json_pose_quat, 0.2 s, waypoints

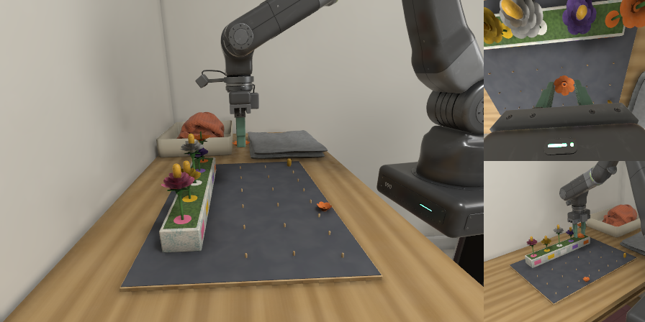R 581 -103 148, 0 1 -100, -13 -99 -1, 40. Camera 673 522 309, -14 -94 -33, -99 16 -3
{"arm": {"position": [0.581, -0.103, 0.148], "rotation": [0.003, -0.998, 0.065, 0.001], "gripper": 0.040}}

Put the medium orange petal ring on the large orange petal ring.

{"arm": {"position": [0.600, -0.128, 0.156], "rotation": [0.002, -0.998, 0.066, 0.000], "gripper": 0.039}}
